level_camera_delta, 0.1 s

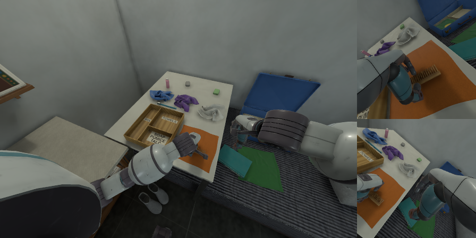R 258 461 290, 0 100 0, 21 0 98, 60, tips 21 18 153, 30 98 154, 6 98 154. L 88 671 348, -1 100 -1, -39 -1 -92, 17, tips 25 -32 134, 26 -82 135, 8 -55 81. Base. Head 22 49. Camera 689, 0 75 66, 100 0 0

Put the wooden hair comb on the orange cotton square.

R500500500500500500501t500499500i500500500m500500500 L500503500500500500485t500496499i501504499m500500500 B500500500
